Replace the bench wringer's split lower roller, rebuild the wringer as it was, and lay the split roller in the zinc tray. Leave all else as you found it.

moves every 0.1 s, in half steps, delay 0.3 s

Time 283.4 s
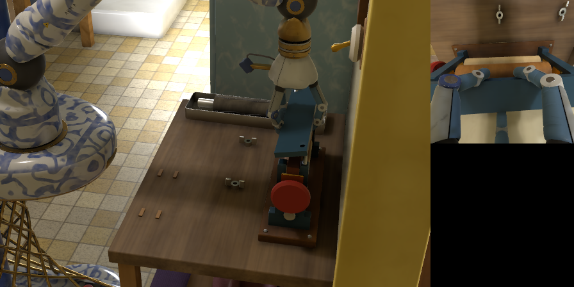C533 R535664527501600498570501572050t500469645i528513646m467517646e455582542

hold
R500492500
Rm510494498
hold
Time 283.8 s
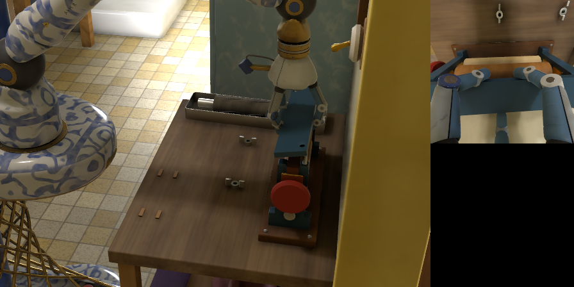C533 R535664527502600498570500572048t500469645i527514645m468517646e455582542

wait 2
R498490501
hold
R500490500499498498500
R502492499499496498500
R502498499i492502498
R500502500
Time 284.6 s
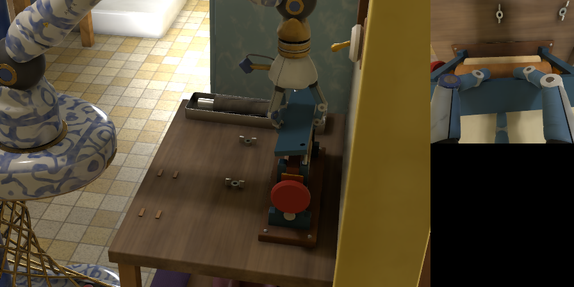C533 R535664527501600498570500572048t500469645i527514645m468517646e455582542

R498504501
R498494501
hold
hold
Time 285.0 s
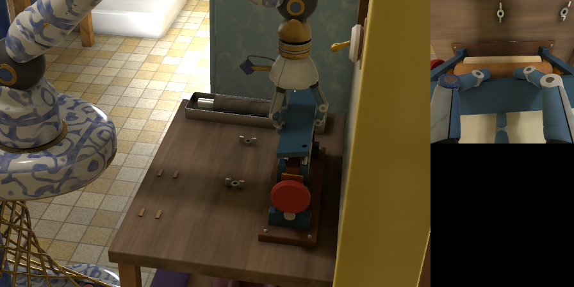C533 R535664527502600498568500573048t500469645i526514645m468517646e455583542

hold
hold
hold
hold
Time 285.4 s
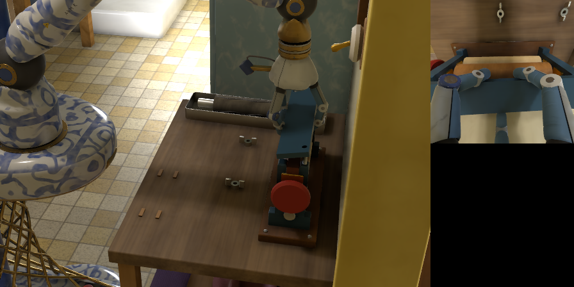C533 R535664527502600498568500573048t500470645i526514645m467517646e455583542

R500494500502500504500
R500496500504500507500
R500498500505500506500
R500500500505500506500
R499500498505500506500
R500500500507500505500
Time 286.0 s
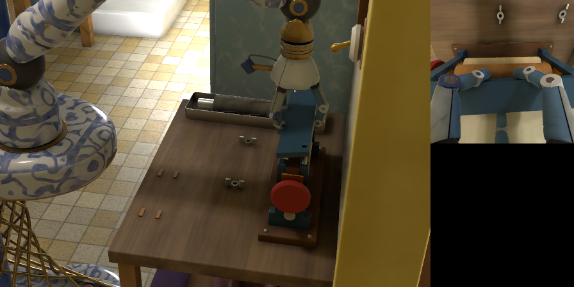C533 R535664527498600499568502573048t500470645i526514645m467516646e457584541

R500500500507500501500
R499498498506500499500
R499498498
R500498500502500499500
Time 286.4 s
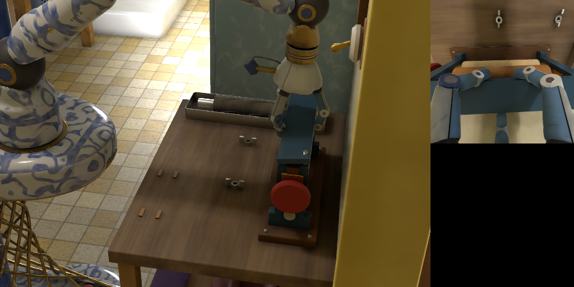C533 R535666527493600504568502573048t500470645i526514645m467516646e460588539

R500498500502500499500
R500500500
hold
hold
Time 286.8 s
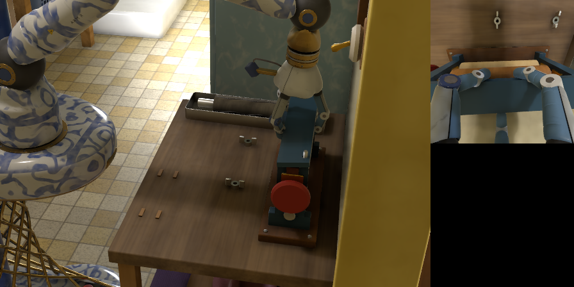C533 R535666527493600506568500573048t500470645i526514646m467517646e460589538

R500494500
hold
hold
hold
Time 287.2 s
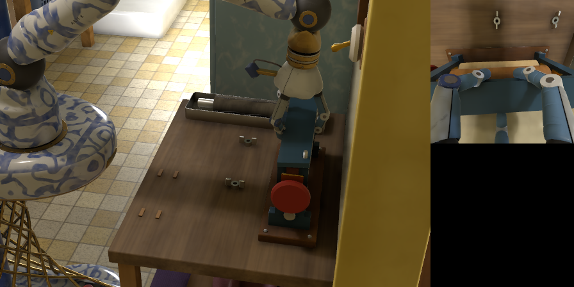C533 R535667527493600507568500573048t500470645i526514645m467517646e461589538

hold
hold
R500494500
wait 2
R500500500500500500500t500501500i495501499m508496499
Ri499500500m502499500
Rt500499500i501500500m499500500
Rt500498500i501501500m499500500
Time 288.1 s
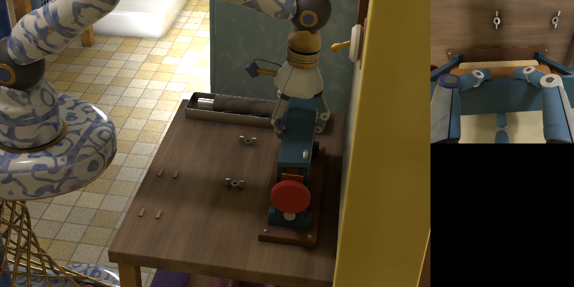C533 R535666527493599507568500573048t500470645i526514645m467517646e461589538

Rt500498500i502502500m499501500
Rt500497500i502502500
Rt500492500i509506500m497503499
Rt500483501i515511500m492507499
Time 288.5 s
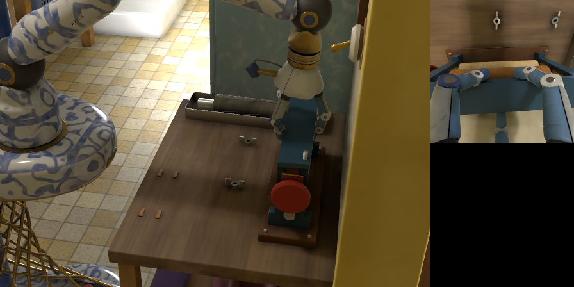C533 R535667527492599507568500573052t500468645i527514645m464518647e461589538

Rt500480501i517512501m486511499
Rt500482501i515510501m483512499
Rt500490500m491506500
Rm499500500
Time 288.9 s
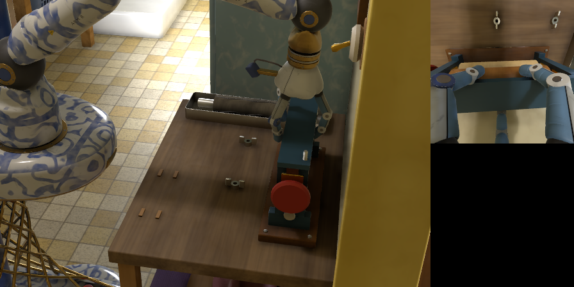C533 R535667527493599507568500573074t500456646i538521646m458523646e461589538

Rt500499500m503498500
Rm503498500
R500496500498500496500
R502490499491502491500
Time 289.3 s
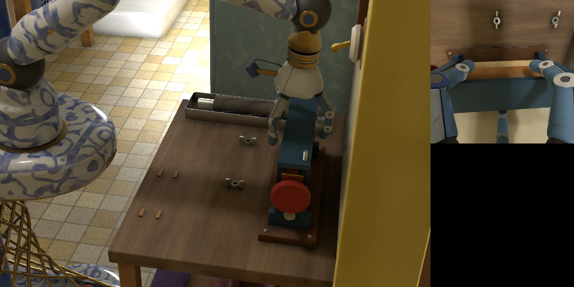C533 R535667527493599507568500573101t500442646i550529647m447531646e461589538

R501478502487504484500
R496460511490506480500
R489450519493508481500t500503500i497498500m504498500
R483462533497516490500t500509500i492495500m509495500
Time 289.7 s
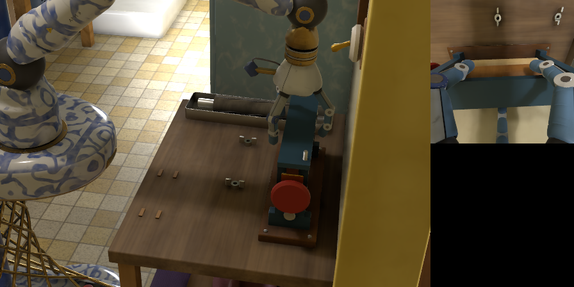C533 R536665527497600503569500573100t500442646i550529647m449529646e459587539

R480478544501522497500t500511500i490494500m511494500
R479486551503524501500t500509500i490494500m511494500
R475488553503526501500t500506500i490494500m511494500
R474494556503526501500t500509500i489494500m510494500
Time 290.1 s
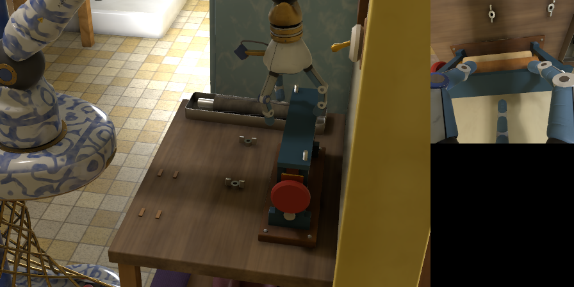C533 R533657532508600499575495566088t500448647i545526647m455526646e450577544

R476502555503526501500t500511500i489494500m510494500
R477512552503524501500t500512500i489494500m510494500
R478522549501524502500t500512500i489494500m510494500
R482526540501524502500t500512500i491495500m510494500
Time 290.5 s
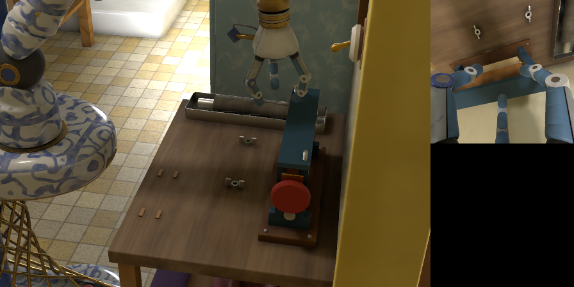C533 R528655544508600499586494551063t500458647i533519647m467519646e445573549

R487526531503524501500t500510500i495497500m504498500
R488530529503526501500t500505500i497498500m504498500
R486534530503526501500t500502499i496498498m503498499
R488538529503524501500t500501500i499499500m500499500
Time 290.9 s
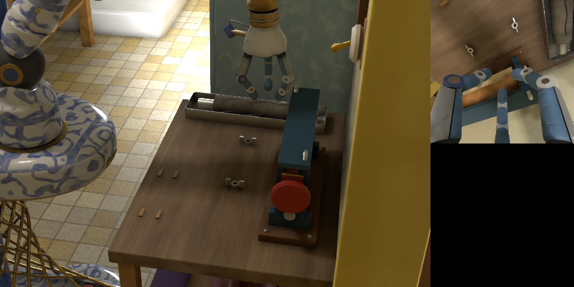C533 R524660553506600498594495534035t500474647i521512647m478513646e443571554

R488540529503524501500i498499499m501499499
R486546530503526501500t500505499i495497498m505497498
R487550531502526499500t500500501i501500500m500500501
R487550531502524499500t500499500i502501501
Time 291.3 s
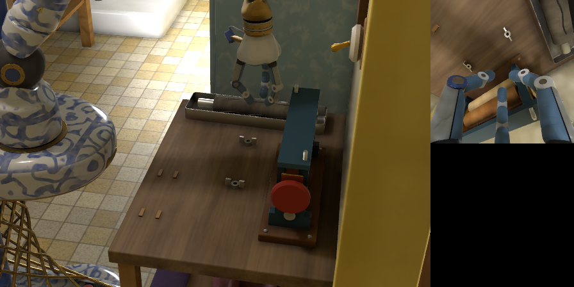C533 R521668559506600498599495516028t500477646i519511646m481511646e443572557

R487550531503524501500
R486548530503526501500m499501500
R486546530503526501500
R489540526503524501500
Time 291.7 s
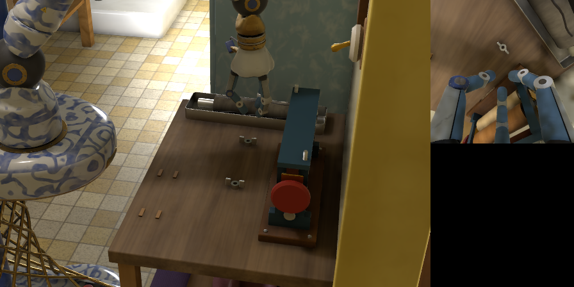C533 R519678566505600498600495497027t500478647i518510646m481511647e445573561

R490536521502520499500
R494542514502512499500
R494542510
R498526505
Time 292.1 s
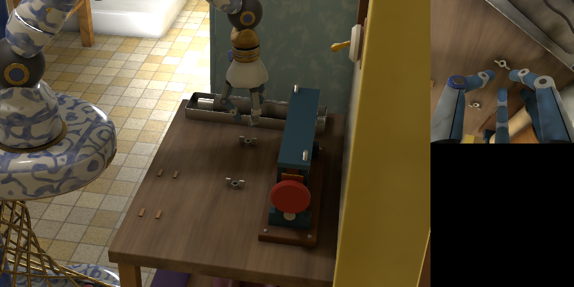C533 R516688572504600499598496479028t500478646i519511647m481511646e448576565

R498506501500500500500
hold
hold
R487510500
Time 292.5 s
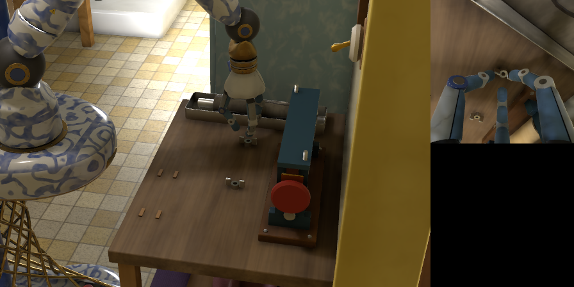C533 R515695574504600499597496475028t500478646i519511647m481511646e450578566

R476520501500502500500
R480522501
R494522501
R500522500
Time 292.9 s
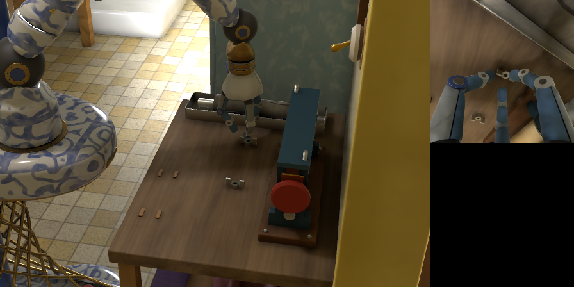C533 R513696574504600499597496475028t500478646i519511647m481511646e450578567

R500518500
R500510500
hold
hold
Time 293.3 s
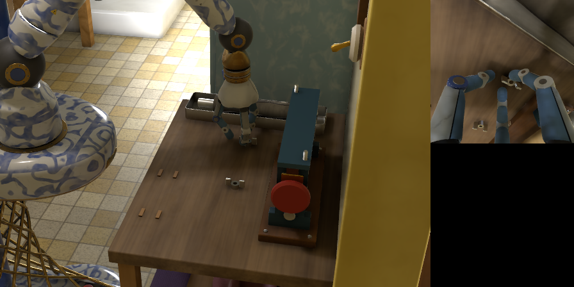C533 R511701574504600499597496474028t500478646i519511647m481511646e451579567

Rt500502500i497499500m502499500
Rt500504500i496498500m504498500
Rt500504500i495498500
Rt500504500i496497500m504498500
Rt500504500i496497500m504498500
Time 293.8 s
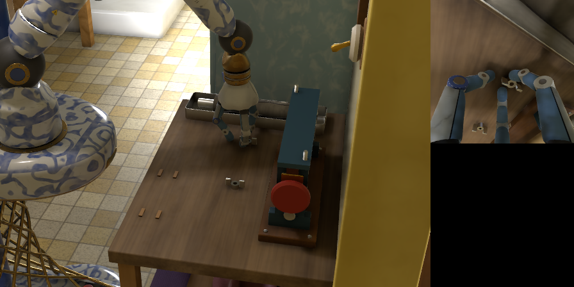C533 R511702574504600499597496474026t500479646i518510647m481511646e452580567

Rt500504500i495497500m504498500
Rt500504500i495497500m504497500
Rt500504500i495497500m504497500
Rt500504500i495497500m504497500
